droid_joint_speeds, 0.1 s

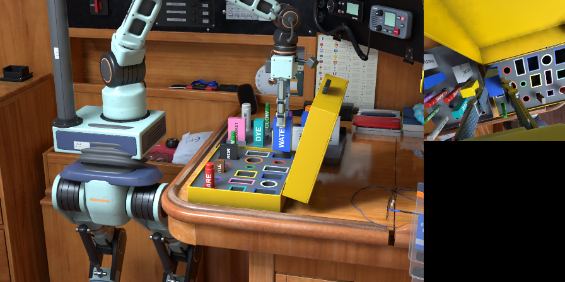R joints -49 -33 -123 101 -31 64 26, 37 -476 159, 0 1 -100, -100 0 0, 36. Torso joints 284. Base. Camera -1704 -760 720, 91 26 -34, 27 -96 -1

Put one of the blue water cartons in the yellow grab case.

[-0.01, -0.01, 0.00, 0.00, 0.00, 0.00, 0.01, 0.77, 0.000, 0.000, 0.000, 0.00]
